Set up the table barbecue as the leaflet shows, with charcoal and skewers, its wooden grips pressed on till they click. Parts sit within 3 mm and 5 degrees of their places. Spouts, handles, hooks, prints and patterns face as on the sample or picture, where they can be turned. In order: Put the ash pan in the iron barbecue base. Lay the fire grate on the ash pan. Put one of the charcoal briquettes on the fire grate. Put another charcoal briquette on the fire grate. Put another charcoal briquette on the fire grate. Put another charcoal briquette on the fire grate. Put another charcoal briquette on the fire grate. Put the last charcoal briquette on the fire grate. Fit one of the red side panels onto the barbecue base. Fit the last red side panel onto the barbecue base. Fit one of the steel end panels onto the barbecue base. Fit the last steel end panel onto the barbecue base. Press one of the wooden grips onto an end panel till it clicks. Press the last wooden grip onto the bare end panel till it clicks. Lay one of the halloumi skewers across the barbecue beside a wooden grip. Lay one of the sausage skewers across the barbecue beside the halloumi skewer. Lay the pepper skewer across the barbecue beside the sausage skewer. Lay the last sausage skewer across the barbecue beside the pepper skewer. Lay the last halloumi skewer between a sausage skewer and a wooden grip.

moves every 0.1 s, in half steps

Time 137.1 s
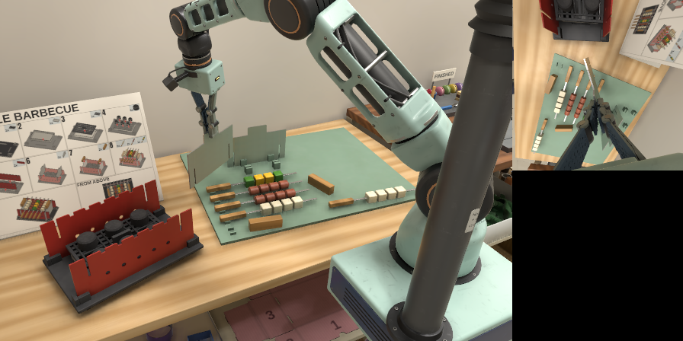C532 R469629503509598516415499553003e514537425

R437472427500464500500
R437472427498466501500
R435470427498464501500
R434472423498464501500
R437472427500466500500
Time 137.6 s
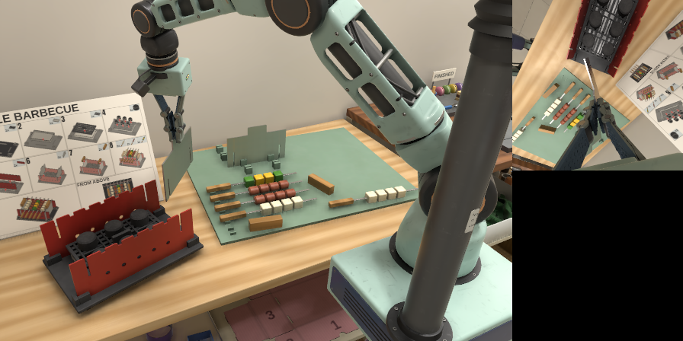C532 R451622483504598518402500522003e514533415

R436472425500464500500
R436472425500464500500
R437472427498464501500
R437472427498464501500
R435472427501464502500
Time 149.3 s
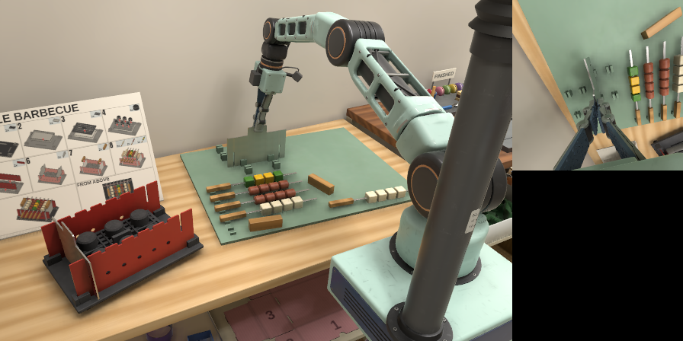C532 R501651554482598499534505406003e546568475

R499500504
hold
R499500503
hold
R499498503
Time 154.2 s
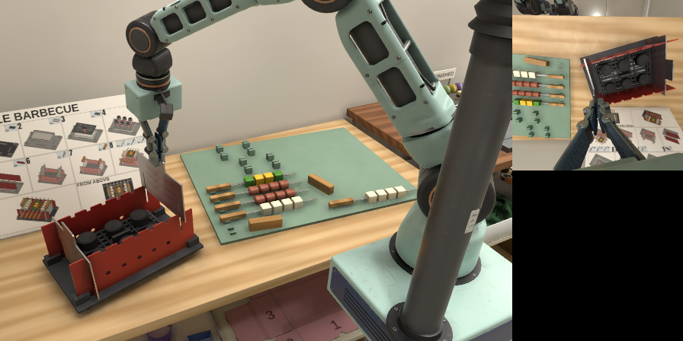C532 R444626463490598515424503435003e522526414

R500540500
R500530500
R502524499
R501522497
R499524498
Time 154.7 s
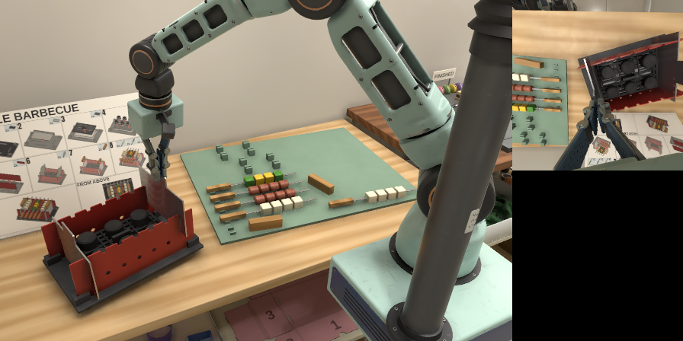C532 R444636463490598515424502435003e520528415

R500534500
R502538499
R500534500
R500524500
R502516499
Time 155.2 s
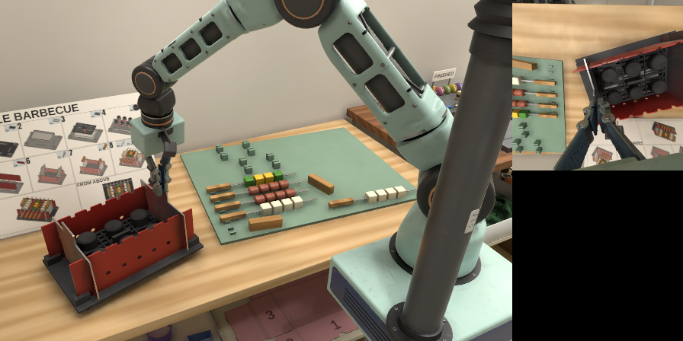C532 R443645463490598515424503435003e516532416

R502510499500500500519
R500504500
hold
hold
hold
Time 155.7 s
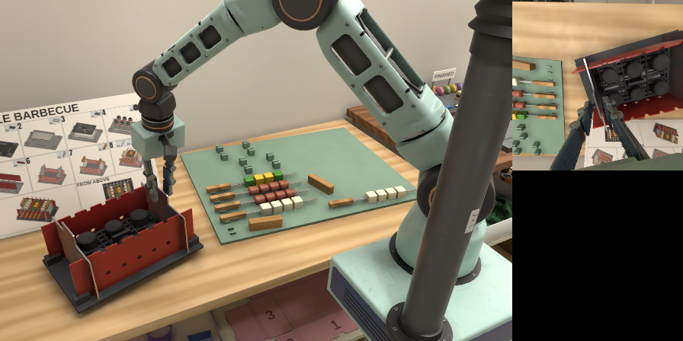C532 R443647463490598515424503435025e515532417

hold
R500488500
R500472500
R500446500
R504428501500498500509
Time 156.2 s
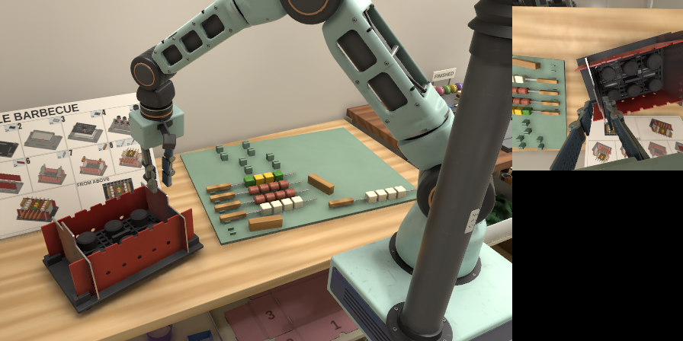C532 R443639463490598515424503435025e518530416

R523436505500488500500
R545460508500478500500
R559494511498470501500
R568520513497466499500
R570536512497464499500
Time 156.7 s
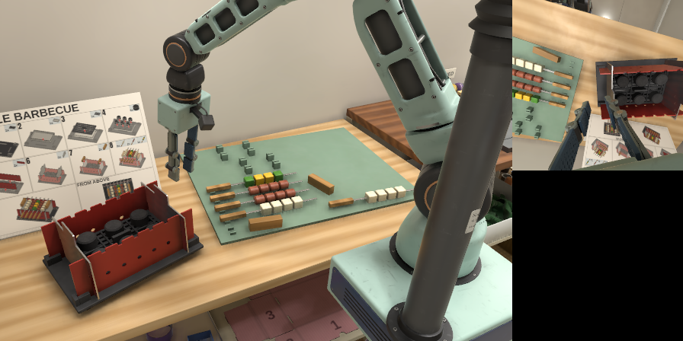C532 R458635466487598512443502418034e530522417

R570540512498464501500
R572542511500464500500
R572544511500464500500
R572544511497464499500
R572544513497462499500e525500529
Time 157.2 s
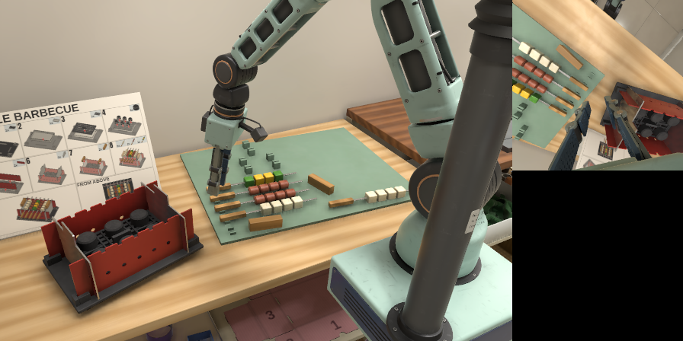C532 R477647469484598506474501403034e540519424

R572546513498462501500
R572546511500464500500
R570544512500464500500
R570544512497464499500
R565542511497466499500
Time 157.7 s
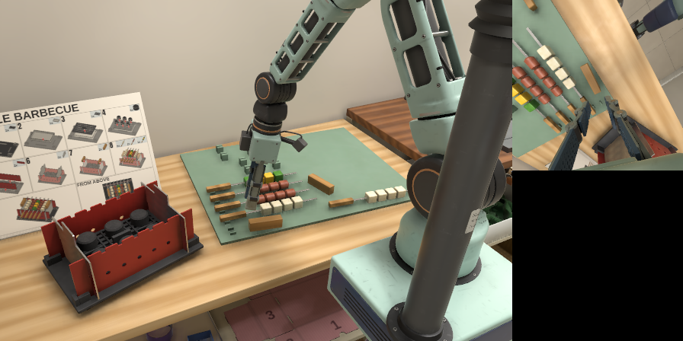C532 R495658472483598499505500400034e548521435

R558536510500470500500
R542526505500478500500
R524514502500486500500
R511508501
hold
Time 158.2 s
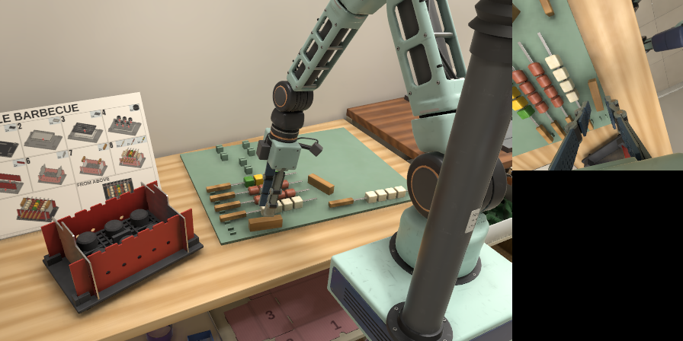C532 R505665474483598496523500403034e553524442

hold
hold
R501506502
R501516502
R499526503
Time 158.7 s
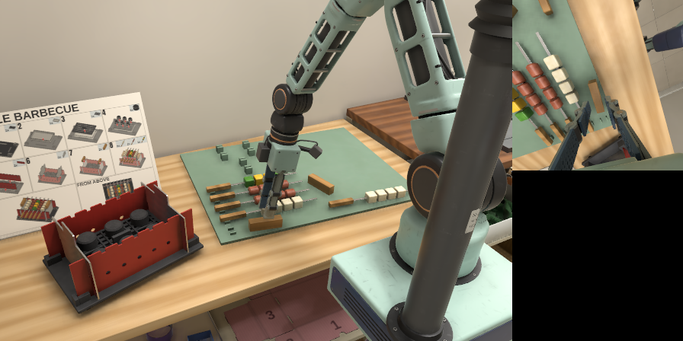C532 R505667474483598496523500403034e553525443

R499532503
R500534500
R500530500
R500524500
R500518500
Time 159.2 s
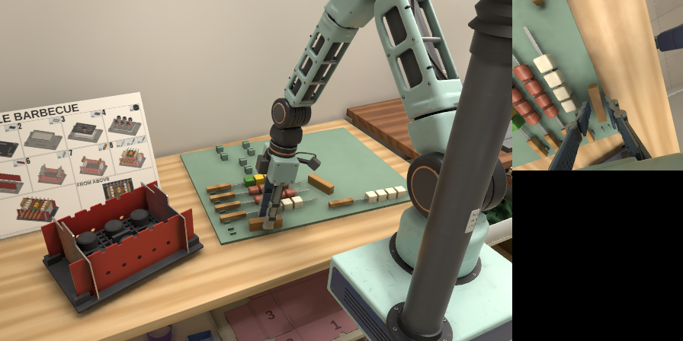C532 R505675474483598496523500403034e550530449

hold
hold
R499500498500500500466
hold
hold
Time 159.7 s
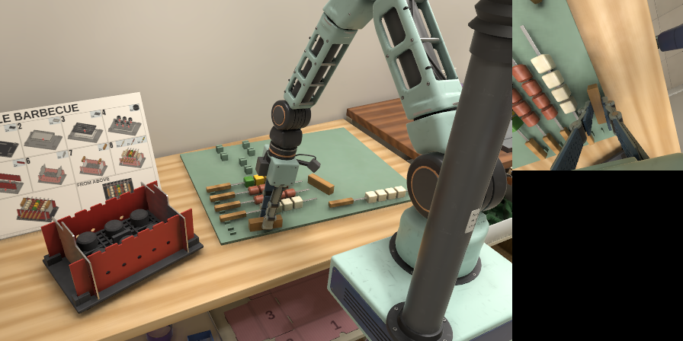C532 R505676474483598496523500403020e549530449

hold
hold
hold
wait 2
R501488502
R501470502
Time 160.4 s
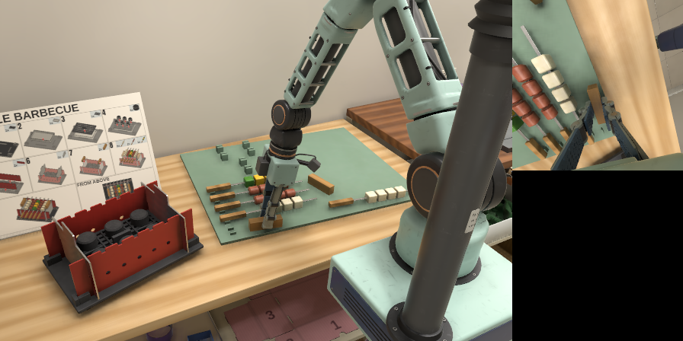C532 R505675474483598496523500403019e550530449

R500442500
R499418498
R497404499
R490400495500504500500
R466408486499510498500
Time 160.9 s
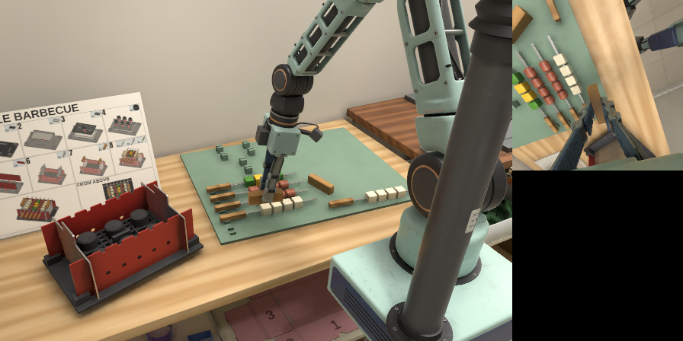C532 R504653474483598497522501402019e557518434

R442424473497518499500
R421442468500524500500
R413458462500526500500
R408472460498528501500
R403480459501528502500
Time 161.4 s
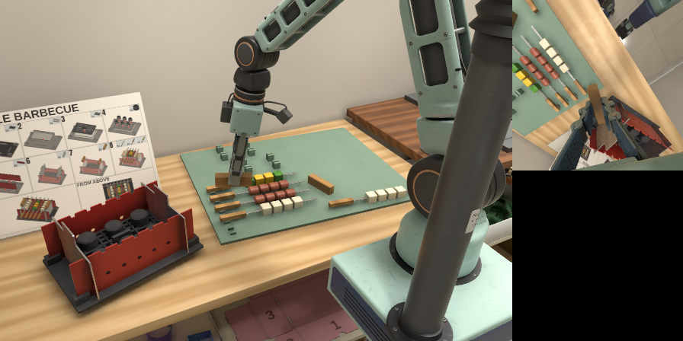C532 R483637464483599500500500400019e551515423

R405486457501528502500
R405488457500530500500
R403490457500530500500
R403492457501530502500
R405492457501530502500
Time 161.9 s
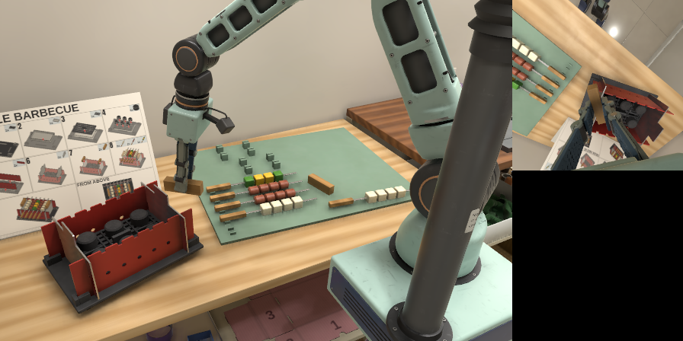C532 R456634452484599505472500404019e536519419

R405490457501530502500
R403492457501530502500
R403492457501530502500
R403492457501530502500
R405494457501528502500
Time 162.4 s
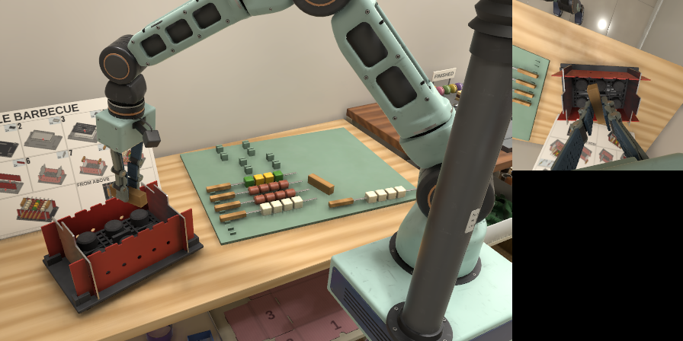C532 R429632440486599510446500416019e518529414

R403500457501528502500
R405504458501530502500
R410514461501528502500
R423522465501522502500
R450526479501514502500
